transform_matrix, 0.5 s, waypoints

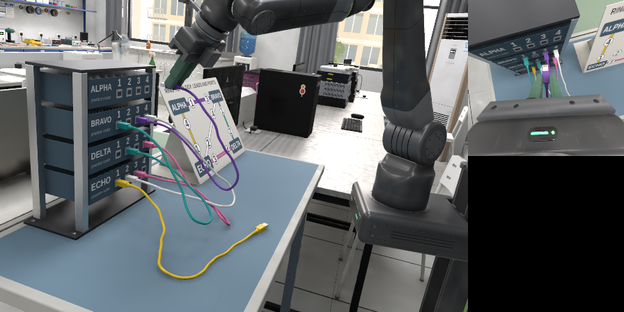R 636 287 314, 54 -20 -82, -33 -94 1, 13. Camera 374 1061 414, 15 -94 -29, -98 -18 11
matrix: 0.775 -0.334 0.537 0.636 -0.270 -0.943 -0.197 0.287 0.571 0.008 -0.821 0.314; gripper: 0.013

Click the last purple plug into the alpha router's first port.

matrix: 0.807 -0.177 0.564 0.695 -0.145 -0.984 -0.100 0.332 0.573 -0.001 -0.820 0.292; gripper: 0.000
